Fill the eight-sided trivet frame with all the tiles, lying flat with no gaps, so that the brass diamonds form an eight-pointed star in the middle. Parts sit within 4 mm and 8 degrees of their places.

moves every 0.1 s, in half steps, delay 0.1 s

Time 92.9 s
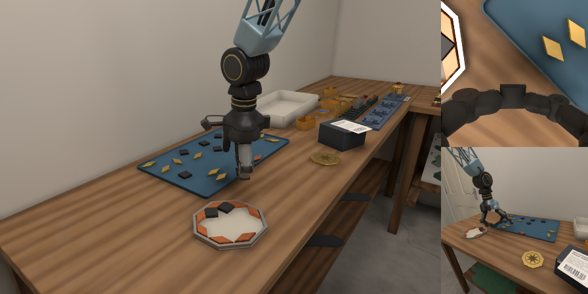C524 R511595421499600508492492599022t500475658i530613666m500519660r470612666e561431369

R495526409
R497532432498498501500
R497530452498498501500
R499520471
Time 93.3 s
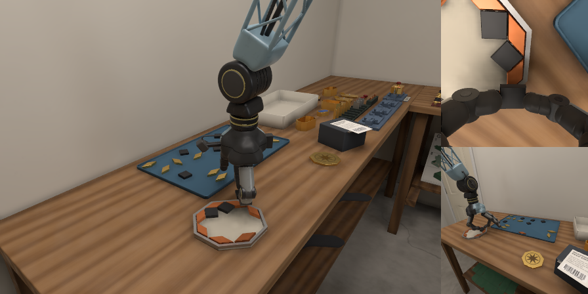C524 R510600405499600508490492599022t500475658i530613666m500519660r470612666e561433361

R498508484
hold
hold
R501500502
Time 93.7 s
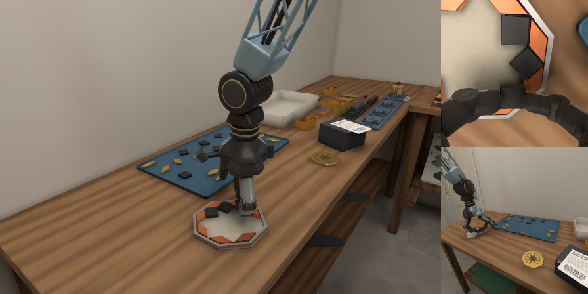C524 R510602401499600508489492599022t500475658i530613666m500519660r470612666e560435359

hold
R500504500
R499508498
R498510497
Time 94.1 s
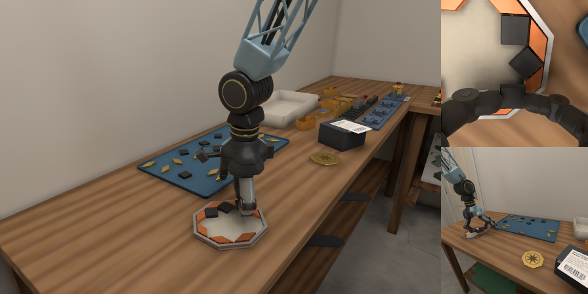C524 R510603401499600508489492599022t500475658i530613666m500519660r470612666e560435360

R499508498
R500508500
R500510503
R498508501
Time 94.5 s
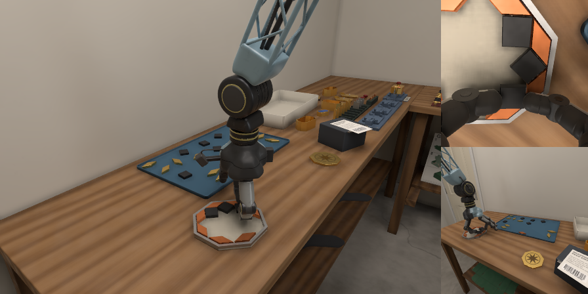C524 R509605401499600508489492599022t500475658i530613666m500519660r470612666e559437360

R500506500
R503502500
R504500502
R502500503
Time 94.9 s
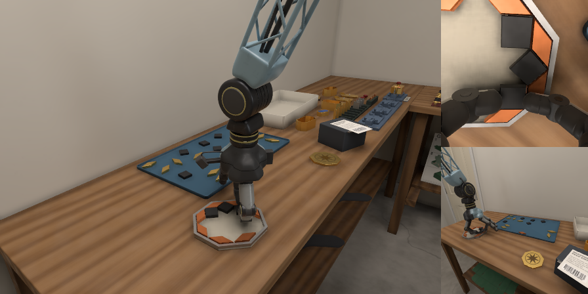C524 R510606401499600508489492599022t500474658i530613666m500519660r470612666e558437360

R501500502
hold
hold
R500500500501500502500t500501500m500498499
Rt500499500m500499500
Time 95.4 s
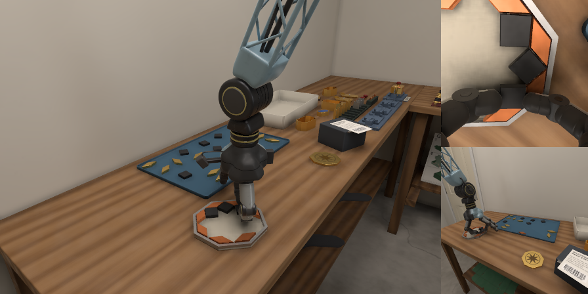C524 R510606401499600508489492599022t500474658i530613666m500519660r470612666e558437360

R503498500m500501500
R501496502t500499500
R500486500t500498500i500502499m500504500r500502499
R497476502500498500500t500495500i500507495m500507500r500507495e511486492
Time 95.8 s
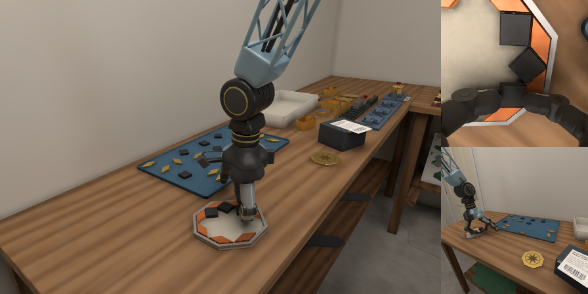C524 R510605401498600508489492599023t500474658i530613666m500520660r470612666e559436360

R487466517500492500500t500492500i500508494m500510500r500508494e512484499
R473460535500486500500t500492500i500508494m500510500r500508494
R460462550500482500500t500495500i500506495r500506495
R450468557500478500500r500505497
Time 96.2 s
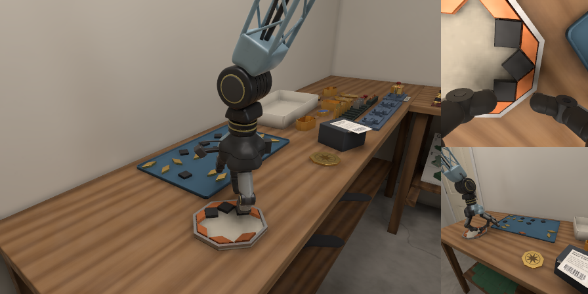C524 R506599406497600508483492598040t500467658i530622659m500530660r470621660e561433363

R439482572500472500500
R428494585499466498500
R421500595499462498500
R418500595500462500500
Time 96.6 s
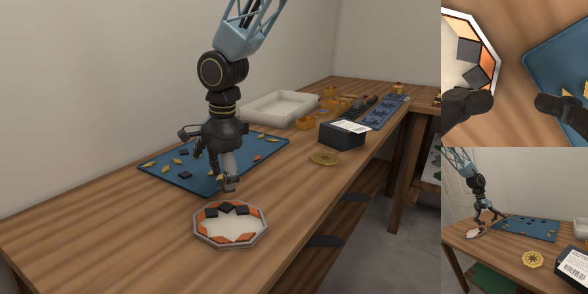C524 R493595421497600507463492592044t500465658i530624657m500532660r470624657e555438376

R420500591501464502500
R429506582500466500500
R441514568500472500500
R455522553501478502500
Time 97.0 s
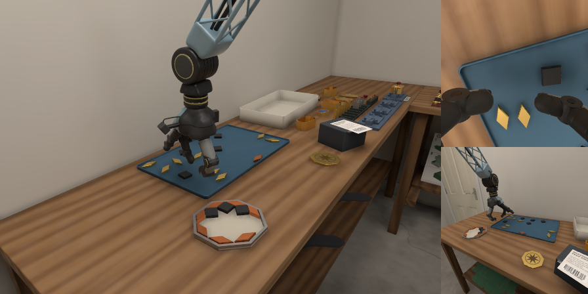C524 R478596438496600506441493580044t500465658i530624657m500532660r470624657e550447391

R468524538501486502500
R477520527500490503500
R486512515
R496504505501498502500
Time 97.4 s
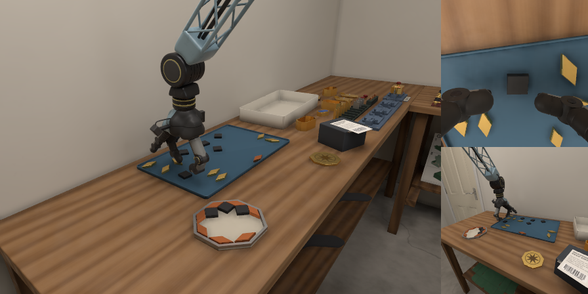C524 R472600446495600505433493574044t500465658i530624657m500532660r470624657e547453397

hold
hold
hold
R500506500t500501500m500496500
